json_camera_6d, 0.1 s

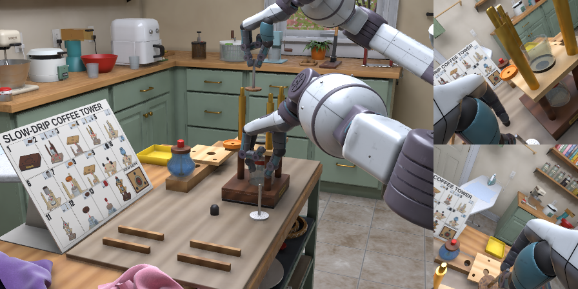R 109 -242 1401, -7 94 33, -86 -23 46, 0, tips 20 46 153, 25 68 155, 9 56 79. L 108 59 1204, -8 94 34, 83 26 -50, 11, tips 22 -36 153, 23 -80 154, 8 -55 93. Base. Camera 559, 0 -96 -30
{"right": {"position": [0.109, -0.242, 1.401], "rotation": [-0.508, 0.255, -0.823, -0.859, -0.228, 0.459], "gripper": 0.000, "thumb": [0.020, 0.046, 0.153], "index": [0.025, 0.068, 0.155], "middle": [0.009, 0.056, 0.079]}, "left": {"position": [0.108, 0.059, 1.204], "rotation": [0.559, -0.242, 0.793, 0.825, 0.257, -0.503], "gripper": 0.011, "thumb": [0.022, -0.036, 0.153], "index": [0.023, -0.080, 0.154], "middle": [0.008, -0.055, 0.093]}, "base": [0.000, 0.000, 0.000]}

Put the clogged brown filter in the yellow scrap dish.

{"right": {"position": [0.083, -0.253, 1.447], "rotation": [-0.492, 0.254, -0.833, -0.867, -0.231, 0.442], "gripper": 0.000, "thumb": [0.023, 0.055, 0.151], "index": [0.026, 0.059, 0.152], "middle": [0.009, 0.056, 0.078]}, "left": {"position": [0.107, 0.059, 1.205], "rotation": [0.559, -0.242, 0.793, 0.825, 0.256, -0.503], "gripper": 0.012, "thumb": [0.022, -0.035, 0.153], "index": [0.023, -0.081, 0.154], "middle": [0.009, -0.055, 0.093]}, "base": [0.000, 0.000, 0.000]}
